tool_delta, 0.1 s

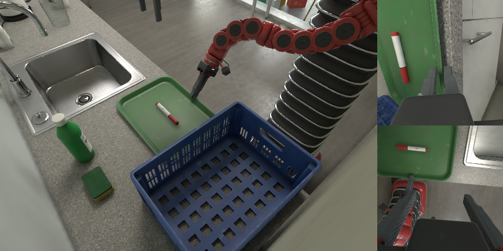R -134 367 749, 0 100 0, -63 0 78, 80. L 1 683 689, -48 78 -40, 61 62 49, 11. Camera 709, -2 79 61, 100 3 0

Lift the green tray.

R500500500 L500513493500500500500
